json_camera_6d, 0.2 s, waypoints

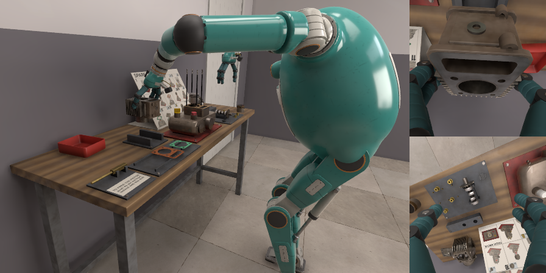R 125 -305 1335, -4 94 33, -68 22 -70, 103, tips 0 -61 146, 12 59 147, -12 60 147. L -251 -135 1006, -49 73 48, -42 28 -86, 90, tips 0 54 146, 12 -53 147, -12 -53 147. Base. Camera 1063, 4 -94 -33
{"right": {"position": [0.125, -0.305, 1.335], "rotation": [0.729, 0.254, -0.636, -0.684, 0.218, -0.696], "gripper": 0.103, "thumb": [0.000, -0.061, 0.146], "index": [0.012, 0.059, 0.147], "middle": [-0.012, 0.060, 0.147]}, "left": {"position": [-0.251, -0.135, 1.006], "rotation": [0.764, 0.622, -0.169, -0.420, 0.281, -0.863], "gripper": 0.090, "thumb": [0.000, 0.054, 0.146], "index": [0.012, -0.053, 0.147], "middle": [-0.012, -0.053, 0.147]}, "base": [0.000, 0.000, 0.000]}

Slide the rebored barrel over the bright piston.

{"right": {"position": [0.126, -0.305, 1.335], "rotation": [0.729, 0.254, -0.636, -0.684, 0.218, -0.697], "gripper": 0.103, "thumb": [0.000, -0.061, 0.146], "index": [0.012, 0.060, 0.147], "middle": [-0.012, 0.060, 0.147]}, "left": {"position": [-0.248, -0.162, 0.997], "rotation": [0.763, 0.623, -0.169, -0.421, 0.281, -0.862], "gripper": 0.075, "thumb": [0.000, 0.019, 0.141], "index": [0.012, -0.022, 0.144], "middle": [-0.012, -0.024, 0.144]}, "base": [0.000, 0.000, 0.000]}
